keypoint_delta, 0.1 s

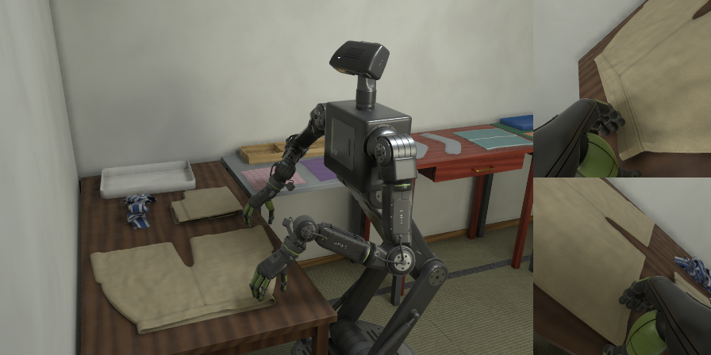R -34 858 1691, -1 100 -1, -94 -1 -33, 62, tips 15 10 124, 21 86 125, 4 87 125, -12 87 122, -28 88 109. L 0 860 1254, 0 100 1, 94 -1 33, 65, tips 15 -7 124, 21 -88 125, 4 -87 125, -12 -87 121, -28 -89 109. Base. Camera 899, 0 37 93, 100 1 0

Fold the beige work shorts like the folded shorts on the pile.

R501501502505501502496501500t500498500i500499500m500499500r500500500 L500503502493499496508499502t500497500i500502500m500502500r500500500 B500500500
